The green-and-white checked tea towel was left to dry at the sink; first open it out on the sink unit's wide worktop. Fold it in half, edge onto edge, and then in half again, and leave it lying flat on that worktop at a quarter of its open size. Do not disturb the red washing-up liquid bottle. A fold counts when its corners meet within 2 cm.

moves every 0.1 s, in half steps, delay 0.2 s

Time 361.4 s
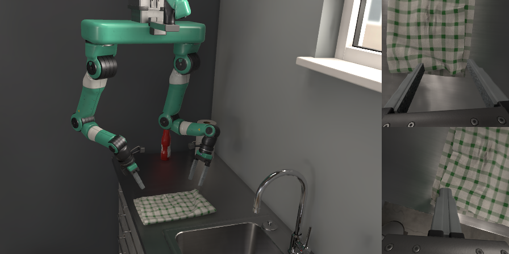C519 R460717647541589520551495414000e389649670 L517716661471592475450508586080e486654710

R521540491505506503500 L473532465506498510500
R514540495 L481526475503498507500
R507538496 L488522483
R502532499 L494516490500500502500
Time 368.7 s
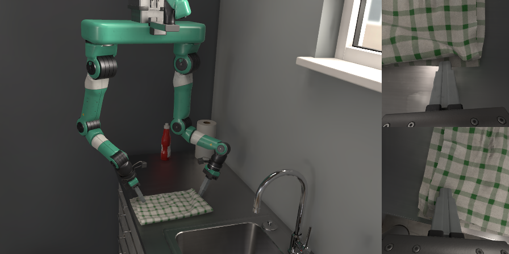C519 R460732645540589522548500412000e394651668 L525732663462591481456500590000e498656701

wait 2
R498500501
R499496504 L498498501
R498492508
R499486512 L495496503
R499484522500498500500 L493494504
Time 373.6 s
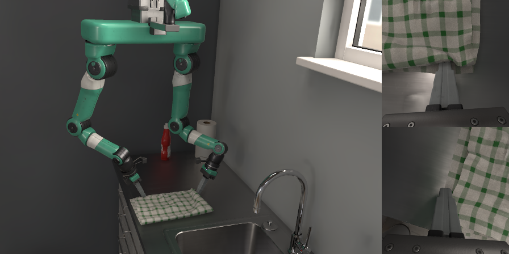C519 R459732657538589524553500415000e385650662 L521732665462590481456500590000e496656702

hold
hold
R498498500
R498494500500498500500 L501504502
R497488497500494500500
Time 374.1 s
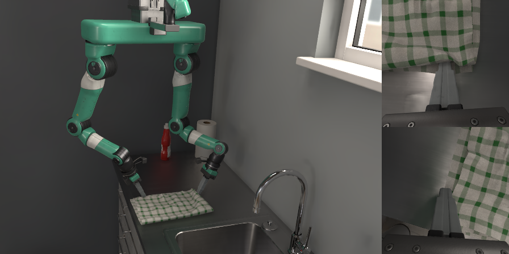C519 R459732657538589524553500415000e385650662 L522732665462590481456500590000e496656702

R493482494500490500510
R490476489500484500500
R488474483500478500521 L500502500
R483474477500472500500
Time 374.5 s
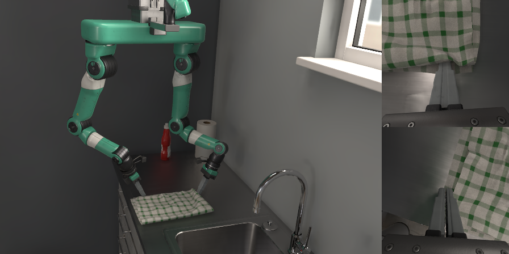C519 R458729656537589526557500418010e386649664 L522732665462590481456500590000e496656702

R482476473500468500506
R478478470500466500500 L500504502
R479480468500466500500
R480484471500468502500
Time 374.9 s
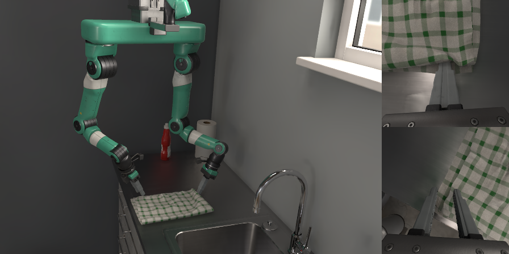C519 R455725652532589532570500429029e393650670 L522732665462591481456500590000e496656702

R483488475500472502516
R488492481500480502500
R491494486500486500500
hold
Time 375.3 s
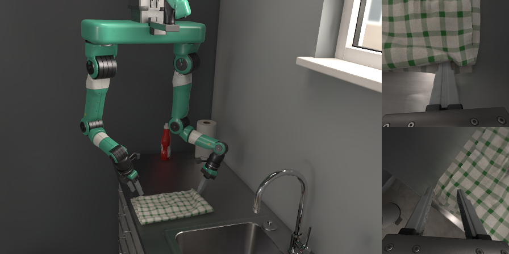C519 R452723647526589537582500442045e399652669 L522732665462590481456500590000e496656702

hold
hold
hold
R500500500500502500500
R500502498500506500492
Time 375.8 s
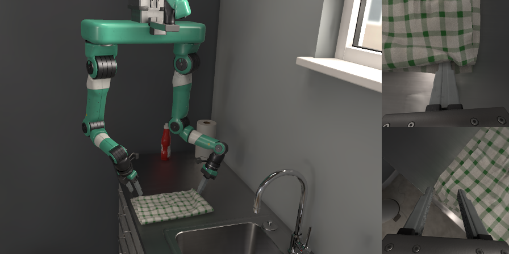C519 R452722647525589537583500444045e400653669 L522732665462590481456500590000e496656702

R499502498500512500500
R497504495500518500481
R496506493500526500500
R495508488500532500489
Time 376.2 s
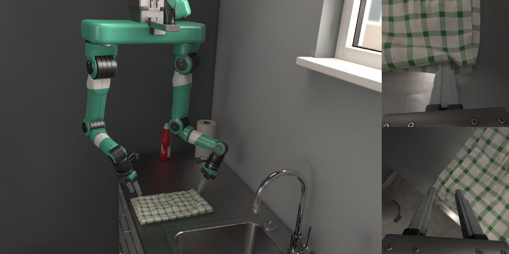C519 R452723646527589536580500440026e400652670 L522732665462590481456500590000e496656702

R495510488500534500500
R495510486500536500492
R495512488500536500500
R496514489500536500495
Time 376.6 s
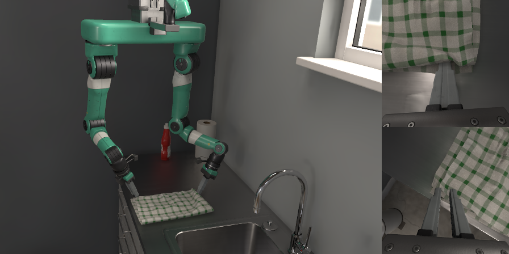C519 R451724644534589531567500426003e400651674 L522732665462590481456500590000e496656702

R498516489500534502500
R502518492500532502500
R505522495500526500500
R507522497500522500500
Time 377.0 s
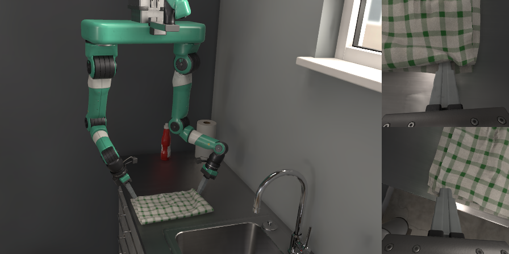C519 R451727642539589523549500413000e400650677 L522732665462590481456500590000e496656702

R507522497500518500500
R506518499500516500500
R506514499500512500500
R504510501
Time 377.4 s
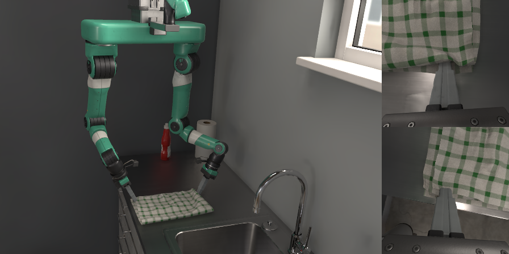C519 R452730642541589519541501409000e399650678 L522732665462590481456500590000e496656702

R504506499498504500500
hold
R500502500
R500500502500500500500
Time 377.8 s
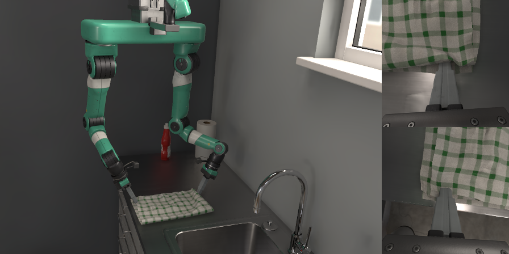C519 R452732642542589517538500407000e398649677 L522732665462590481456500590000e496656702

hold
R500500500
hold
R500502500
hold
R500504500
R500504500
R500504500
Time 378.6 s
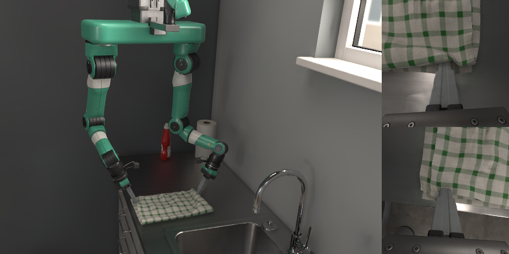C519 R452732642542589517538500407000e398649677 L522732665462590481456500590000e496656702

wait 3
R496502499 L500502500
R494502499
R490502498
R490502498 L500504500
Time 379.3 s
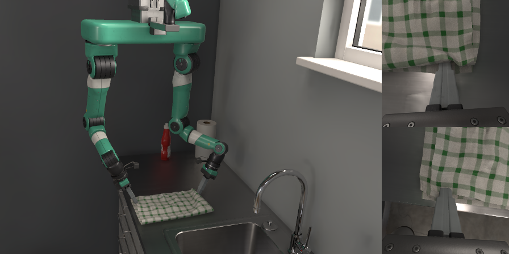C519 R452732642542589517538500407000e399649678 L522732665462590481456500590000e496656702

R488502497
R488502497
R488502497
L500502502
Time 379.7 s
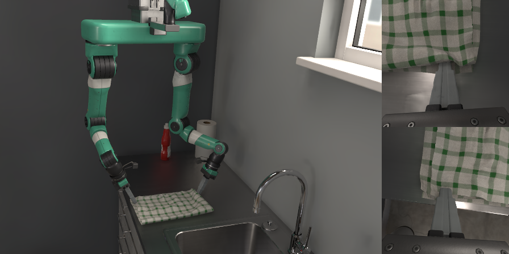C519 R451732641542589517538500407000e401649679 L522732665462590481456500590000e496656702

R492504498
hold
L500504500
hold
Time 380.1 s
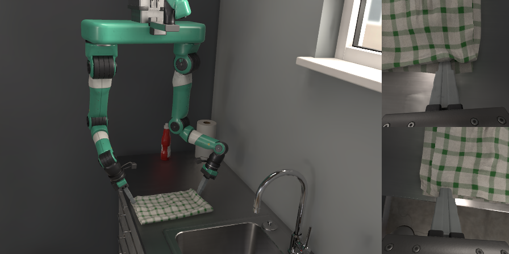C519 R450732641542589517538500407000e402649679 L522732665462590481456500590000e496656702

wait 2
R498500501
R498496501
R500490500 L501500502
R504484499 L503496503
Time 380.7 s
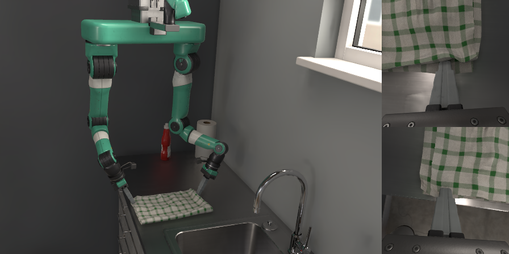C519 R449732641542589517538500407000e402649680 L522732665462590481456500590000e496656702

R509482498 L503488503
R514482501500498500500 L503478505500500498510
R518488502500496500500 L498468508500498498507
R519494505500496500500 L493464511500498498511
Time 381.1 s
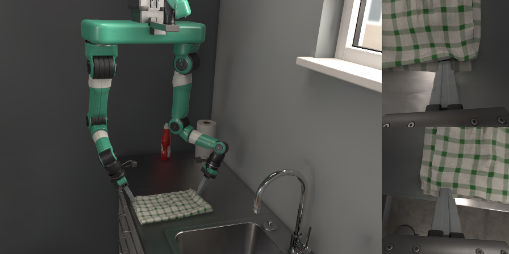C519 R450729641542589517538500407000e401649679 L522731665462591481456500590000e495656702

R515502508500496500500 L485464511500496500500
R507508514500496500500 L473468510500496500513
R499510520 L461478507
R492510525 L452488503500498500505
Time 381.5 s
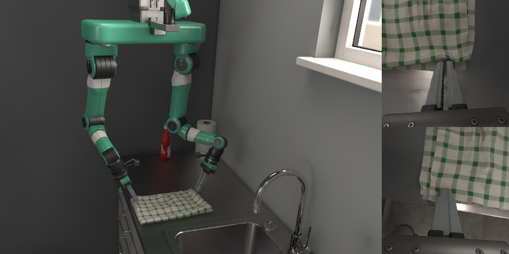C519 R453729642541589518540500408000e397649677 L520725667463591481454500589017e491655704

R486510525500498500500 L447498498
R482510524 L448506494
R482508524 L452514493
R485508521 L459522492
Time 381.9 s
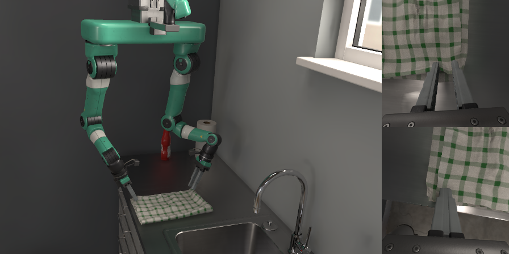C519 R451731646541589519541500409000e395648678 L512724667464591481453500588022e485654709

R488508518 L468530495
R491506512 L479532495500500502503
R494506509 L494530501
L507524504
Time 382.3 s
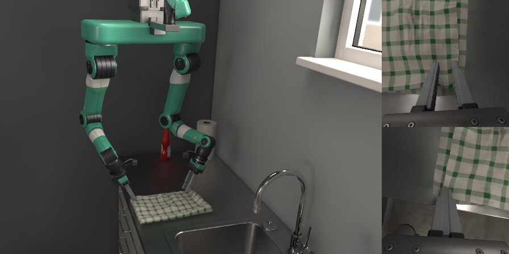C519 R449732649541589518541500409000e394647681 L506728666463591481453500588022e484653712

R497506505 L524516510
L534510514
L539506517
L539504517
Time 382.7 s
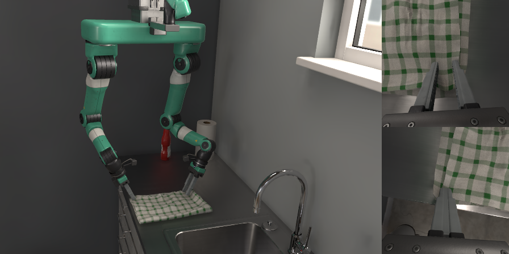C519 R449732649541589518541500409000e394646681 L510731667463591480453500588025e485654709

L538504515500500498497
L530504513500500498509
L522504509
L515504506
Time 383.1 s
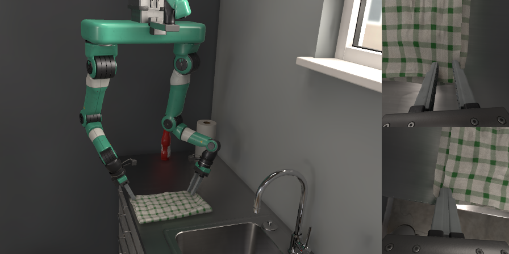C519 R449732649541589518541500409000e394646681 L515732669463591480453500588022e488655706

hold
hold
hold
L503504503
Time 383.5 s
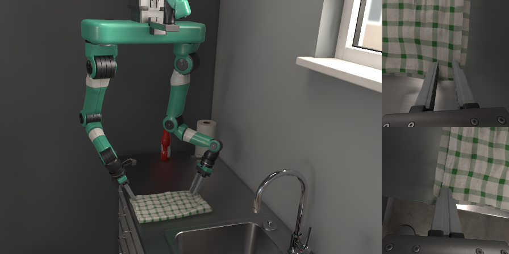C519 R449732650541589518541500409000e394646681 L516732670462591480453500588024e489655705

L503504503500500498500
hold
hold
hold
hold
R497504503
L503502503
hold
hold
L504502501
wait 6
R498502501 L502500500
R498498501 L503496503
R498490501 L503488503
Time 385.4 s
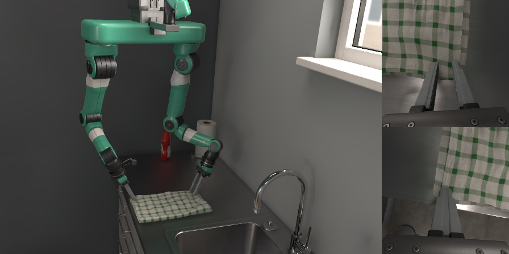C519 R449732650541589518541500409000e394646681 L517732670462591480453500588024e489655705

R496482501500500500516 L503478503499500498509
R496470499 L505468505497498495500
R494460499500498500538 L506458510496496493523
R492452500 L511450515494494490500
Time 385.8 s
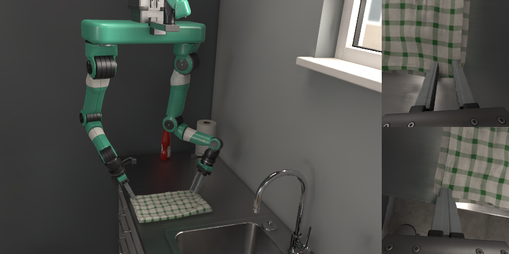C519 R448729650541589519541500409000e394646683 L517729670464591480453501588028e487655705

R490448500502496500500 L512444517492494490500
R489450502 L514446518490494489500
R492454500500496498522 L515450516490494489513
R494466501 L512462511492496492500
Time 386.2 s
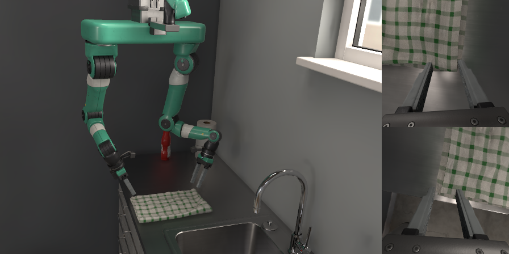C519 R447721650540589520543500410038e396644687 L519720673470592475450508586047e482654705

R496476501 L508472508495498495500
R498486500500498500500
hold
hold
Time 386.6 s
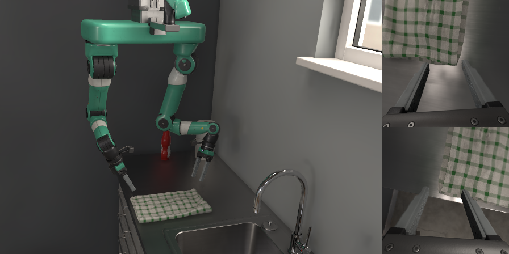C519 R446716650541589520544500410060e398643690 L521714675474592471449513585060e479653703

hold
R499494498 L502494499499498496500
R495486497500500500506 L506488499499498494506
R489474493498502501500 L511476498496498489500
R484462490496502501510 L515464495495496485510
